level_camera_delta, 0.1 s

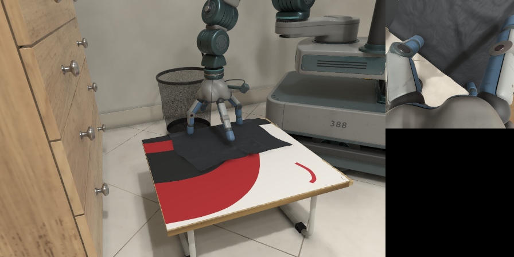R 50 387 804, 0 100 -1, -96 0 -29, 149, tips 0 -84 157, 124 0 138, 0 84 157, -124 0 138. Camera 609, -3 44 90, 100 6 0

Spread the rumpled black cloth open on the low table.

R500493503500501500497t500501500i500500500m500498501r500500500
